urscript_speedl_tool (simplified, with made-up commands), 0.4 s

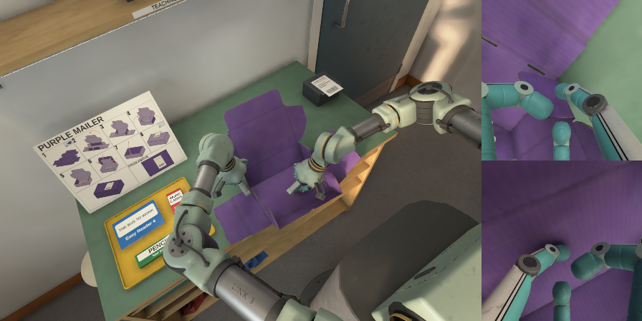R 92 835 439, -35 94 -2, -88 -32 35, 10, tips 0 2 145, 16 10 109, -16 9 108. L -105 781 441, 14 99 7, -99 15 -4, 10, tips 0 0 147, 16 -9 108, -16 -10 108. Base. Camera 1670, -11 82 57, 99 13 0

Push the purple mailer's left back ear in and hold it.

right: speedl(in_tool([-0.001, -0.001, 0.003, 0.00, 0.00, 0.00]), a=5)
right: rq_move(238)
right: set_thumb([0.000, 0.000, 0.000])
right: set_index([0.000, 0.000, 0.000])
right: set_middle([0.000, 0.000, 0.000])
left: speedl(in_tool([0.000, -0.001, -0.001, 0.00, 0.00, 0.00]), a=5)
left: rq_move(239)
left: set_thumb([0.000, 0.000, 0.000])
left: set_index([0.000, 0.000, 0.000])
left: set_middle([0.000, 0.000, 0.000])
set_base([0.000, 0.000, 0.000])
